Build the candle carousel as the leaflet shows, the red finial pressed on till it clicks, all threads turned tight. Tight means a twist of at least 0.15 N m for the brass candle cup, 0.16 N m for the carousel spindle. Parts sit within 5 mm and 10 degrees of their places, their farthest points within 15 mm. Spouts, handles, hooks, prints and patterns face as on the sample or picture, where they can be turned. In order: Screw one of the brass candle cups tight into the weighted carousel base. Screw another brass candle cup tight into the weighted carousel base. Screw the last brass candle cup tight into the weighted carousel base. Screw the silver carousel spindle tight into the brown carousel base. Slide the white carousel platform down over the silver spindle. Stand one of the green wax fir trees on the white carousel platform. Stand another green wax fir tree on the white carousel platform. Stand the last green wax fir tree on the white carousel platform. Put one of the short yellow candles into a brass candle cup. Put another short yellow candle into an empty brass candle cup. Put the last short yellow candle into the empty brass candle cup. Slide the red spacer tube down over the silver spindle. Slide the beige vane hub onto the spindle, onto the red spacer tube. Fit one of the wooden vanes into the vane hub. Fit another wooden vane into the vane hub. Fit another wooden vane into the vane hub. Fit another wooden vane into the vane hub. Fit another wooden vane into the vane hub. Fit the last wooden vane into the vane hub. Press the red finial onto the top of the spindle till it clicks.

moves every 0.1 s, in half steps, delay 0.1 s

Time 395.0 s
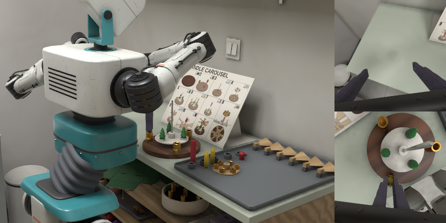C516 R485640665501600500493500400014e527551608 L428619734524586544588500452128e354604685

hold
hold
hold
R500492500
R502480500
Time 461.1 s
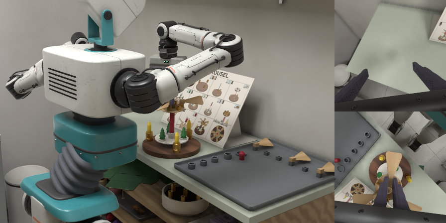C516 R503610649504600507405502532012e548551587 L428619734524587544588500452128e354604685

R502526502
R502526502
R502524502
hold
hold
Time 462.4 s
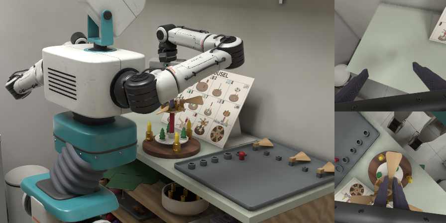C516 R503612650504600508406501533012e548552587 L428619734524586544588500452128e354605685

hold
hold
R502522502
R502516502
R502510502e500494498
R502506502500498500510e500494498
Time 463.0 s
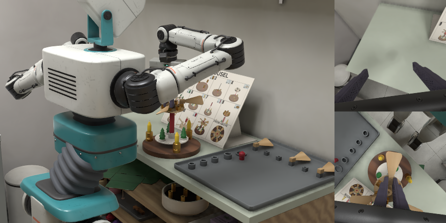C516 R503612650503600507406501533012e548551587 L428619734524587544588500452128e354605685

R502506502500498500507
R502506502500500500500
hold
R500498500
R500486500
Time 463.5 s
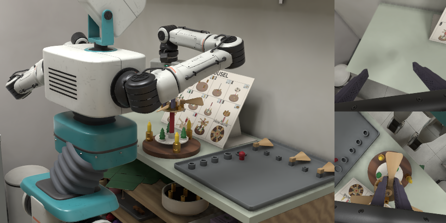C516 R504613650503600507405500532019e548552587 L429619734524587544588500452128e354604685

R502472500
R502458500500502500500
R508450498500508500500
R533464490500532500500
R561486482500560500507e516484463
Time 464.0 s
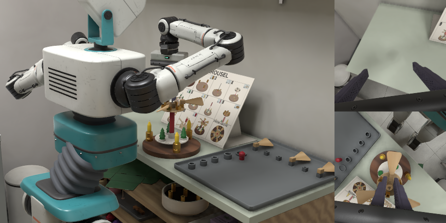C516 R504604650503600507406500535019e548548586 L429619734524587544588500452128e354604685

R579508477500576500500e521492455
R585522475500582500500e525504454
R587530475498584500500e524510459
R587530475498584500500e522510459
R585528475500584500500e520510459
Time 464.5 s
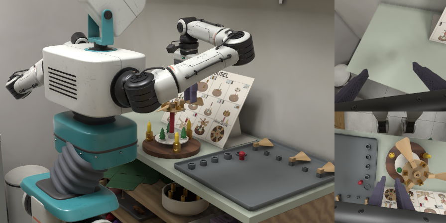C516 R525606643506600503451500587026e553547574 L429619734524587544588500452128e354604685

R585528473500584500500e518512461
R585530473500584500500e516514465
R585530475500584500500e512512469
R585528475500584500500
R583528475500584500500
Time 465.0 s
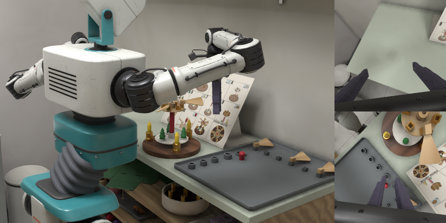C516 R551615635505600497538500592026e559552562 L429619734524587544588500452128e354605685

R583530475500582500500
R585530475500582498500e507512482
R583528477502584498500e505508486
R583528477502584500500e505514490
R583530477500584500500e504518494
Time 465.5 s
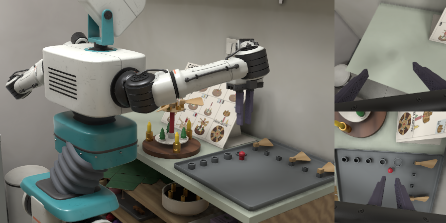C516 R575623629502600495593500536026e561556558 L429619734524587544588500452128e354604685

R585528475500584498500e504518500
R583528477500584498500e502518506
R583528477502584498500e503520510
R585530477502582498500e501522518
R583530479502580498500e498522526
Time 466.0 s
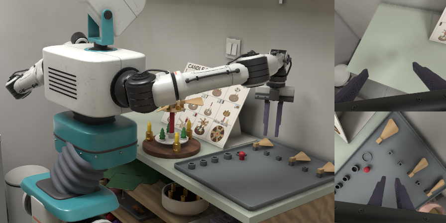C516 R598631622497600496590501456026e561562560 L429619734524587544588500452128e354604685

R569540482500570498500
R553552485500554498500
R532548494500530498500
R512536499
R502518502
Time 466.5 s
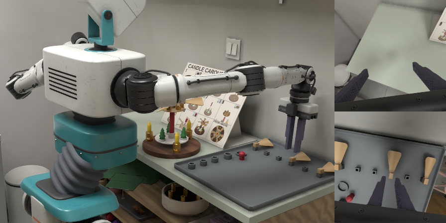C516 R612642618496600498558501419026e561569568 L429619734524587544588500452128e354604685

hold
R500500500
hold
R500502500
R500514500
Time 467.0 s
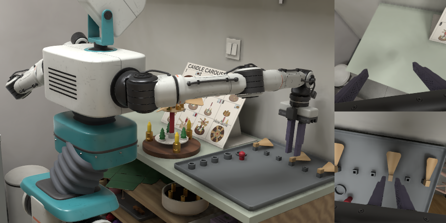C516 R613644618497600498559500419026e561570568 L429619734524587544588500452128e354604685

R500526498
R500530498
R500526500502500500500
R500514502
hold
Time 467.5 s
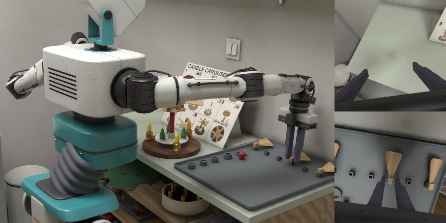C516 R613651618497600498559501419026e561574567 L429619734524587544588500452128e354604685

hold
R500500500500500500474
hold
hold
hold
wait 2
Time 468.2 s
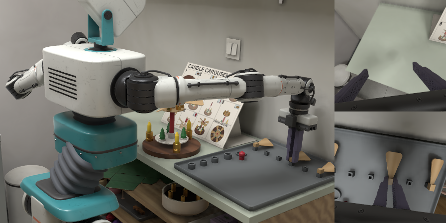C516 R613651618497600498559501419012e561574567 L429619734524587544588500452128e354604685

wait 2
R500486500
R500472500
R498460500
R498452500
R492438502
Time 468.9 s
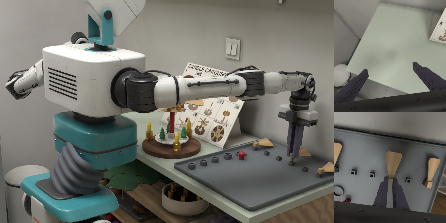C516 R612644618497600499559501419012e561570566 L429619734524587544588500452128e354604685

R481428509500498500500e500458492
R459428520500492500500e497452484
R438438530500488500500e497454480
R422452535500486500500
R414464539500486500500
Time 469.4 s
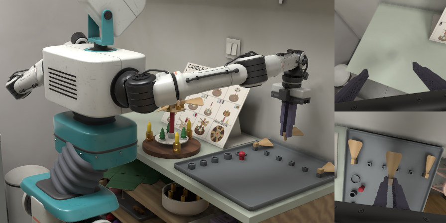C516 R604627622498600499563500422012e561560563 L429619734524587544588500452128e354604685

R412468541500486502500
R412468541500486502500
R410470541500484500500
R412470541502484500500e489474519
R412468541502486502500e485470523
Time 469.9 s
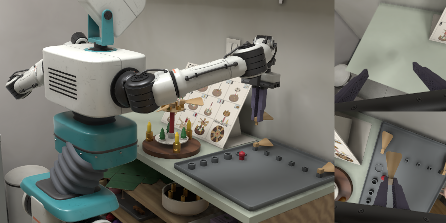C516 R577617634499600498574499433012e558552563 L429619734524587544588500452128e354604685

R412468541500486502500
R412468541500484500500
R412470541500484500500
R412468541502484500500
R412468541502486500500e472476542
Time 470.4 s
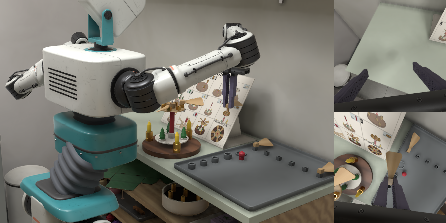C516 R555609645500600498582500443012e554547571 L429619734524587544588500452128e354604685

R414468541502486500500e469474544
R414468543502484500500e465476546
R412468541500484502500
R412470541500486500500
R412472541502486500500
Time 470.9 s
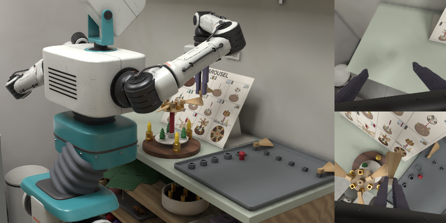C516 R528599658500600499590500457012e543540587 L429619734524587544588500452128e354604685

R414480541502486500500
R432514534502488500500e466500538
R451546523502490500500e484512527
R475550512e499518514
R494536504
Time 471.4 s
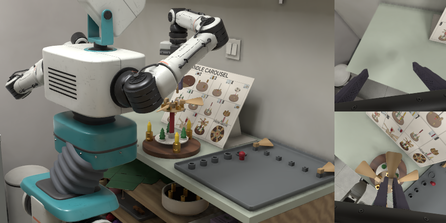C516 R509602666501600500595499468012e535541596 L428619734524587544588500452128e354604685

R500518500
hold
hold
R502500500
hold
hold
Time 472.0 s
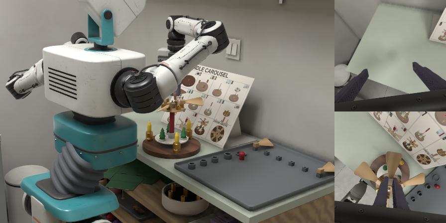C516 R509606666501600501595500468012e536542596 L429619734524587544588500452128e354604685

R502508500498504500500
R502514500498506500500
R502516500498504500500
R500512500498502502500
R500508500494500502500
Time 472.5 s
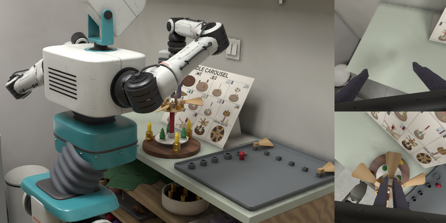C516 R510609666500600499594499465012e536544597 L429619734524587544588500452128e354604685

R500506500492500502500
R500510500492500502500
R500514500494500502500
R500520500
R500526498498500500500
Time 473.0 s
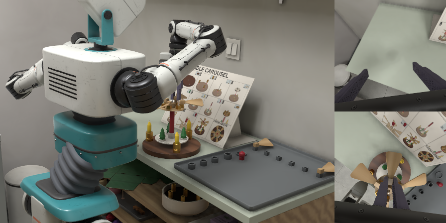C516 R510610667498600493594500465012e535546600 L429619734524587544588500452128e354604685

R500530498
R500528498498500500500
R500528498
hold
hold
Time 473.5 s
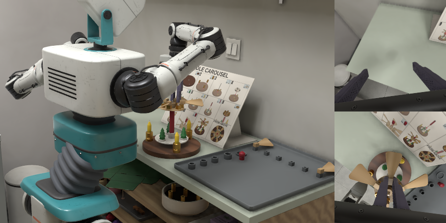C516 R510612667498600493593500464013e535547600 L428619734524586544588500452128e354604685

R500520496
R500516496
R500510496
R500506498496498500510
R500504498496498500507
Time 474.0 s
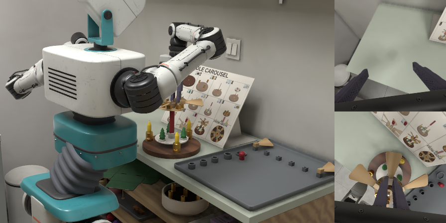C516 R510612667498600493593500465012e535547600 L428619734524587544588500452128e354604685

R500506496498500502500
hold
R500504498500500500500
hold
R500496500
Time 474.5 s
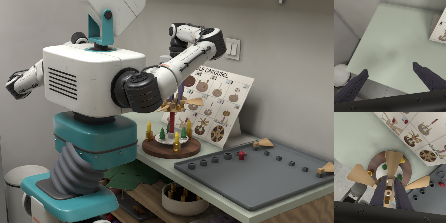C516 R510613666497600492594500465022e535547600 L429619734524587544588500452128e354604685

R502486500e494488500
R502472500e492482498
R500458500e490480499
R504448498e492478494
R527444484502504500500e509474477
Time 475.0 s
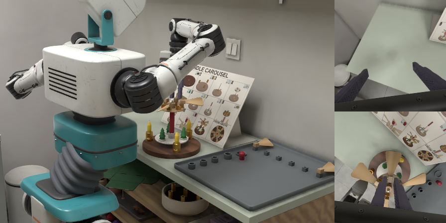C516 R510607666497600492594500465019e533544600 L429619734524587544588500452128e354604685

R554452469502508500507
R573482456502510500500
R583514449504512498500
R587530449504512498500e556508431
R585532449504512498500
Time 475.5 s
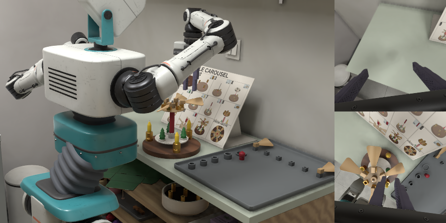C516 R528600656498600496590500457026e546541583 L429619734524587544588500452128e354604685

R585530449504512498500
R587530447502512498500
R587530447502514498500
R587530449504512498500e526514438
R587530449504512496500
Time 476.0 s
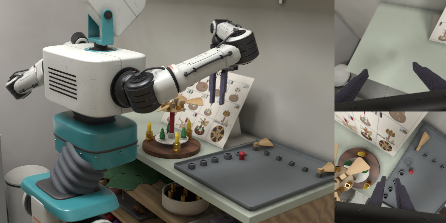C516 R552609641499600500584500446026e556547565 L429619734524587544588500452128e354605685

R585530449504512496500
R585532449502512498500
R587530449504512498500
R587530449504512496500e509516451
R587530447504512496500
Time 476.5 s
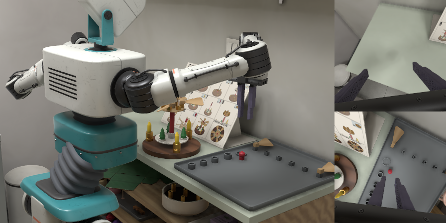C516 R573616628501600503578501438026e560552552 L429619734524587544588500452128e354604685

R587528449504512496500
R587530449502514496500
R587530449502514496500
R587530449504512496500e503516478
R587530447504512496500e501514480
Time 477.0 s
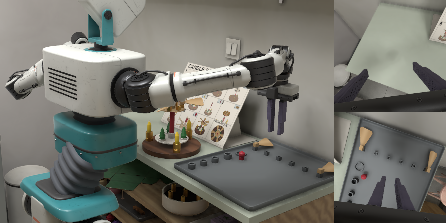C516 R600626612505600506569501428026e562559541 L429619734524587544588500452128e354604685

R587528449504512496500
R587530449502512496500
R585534451502512494500
R574544458502510494500
R556550467502508496500
